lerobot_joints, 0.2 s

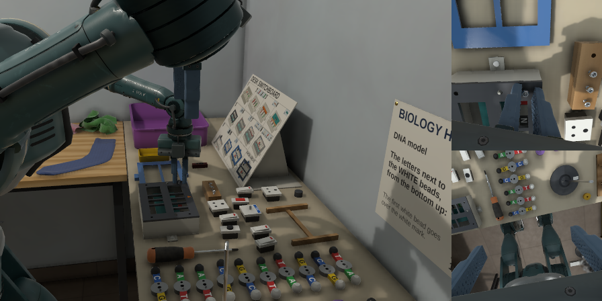R joints 120 25 -86 106 -59 98 -96, 349 -51 389, 0 0 -100, 0 -100 0, 110. L joints 57 72 -74 107 -104 78 110, 399 362 64, 0 -1 -100, 97 -26 0, 15. Torso joints 404. Base. Camera 244 -726 562, 24 91 -35, 97 -24 4
{"right_j1.pos": 120.3, "right_j2.pos": 25.2, "right_j3.pos": -86.4, "right_j4.pos": 105.7, "right_j5.pos": -58.9, "right_j6.pos": 97.7, "right_j7.pos": -96.3, "right_grip.pos": 100, "left_j1.pos": 56.8, "left_j2.pos": 71.7, "left_j3.pos": -74.3, "left_j4.pos": 107.0, "left_j5.pos": -104.1, "left_j6.pos": 77.7, "left_j7.pos": 110.3, "left_grip.pos": 14, "t1.pos": 404.3, "forward.pos": 0.0, "left.pos": 0.0, "turn_left.pos": 0.0}

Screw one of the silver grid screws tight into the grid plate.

{"right_j1.pos": 120.2, "right_j2.pos": 25.2, "right_j3.pos": -86.4, "right_j4.pos": 105.7, "right_j5.pos": -58.9, "right_j6.pos": 97.7, "right_j7.pos": -96.3, "right_grip.pos": 100, "left_j1.pos": 55.0, "left_j2.pos": 71.6, "left_j3.pos": -72.2, "left_j4.pos": 107.1, "left_j5.pos": -104.6, "left_j6.pos": 78.1, "left_j7.pos": 139.7, "left_grip.pos": 14, "t1.pos": 404.4, "forward.pos": 0.2, "left.pos": 0.1, "turn_left.pos": 0.0}
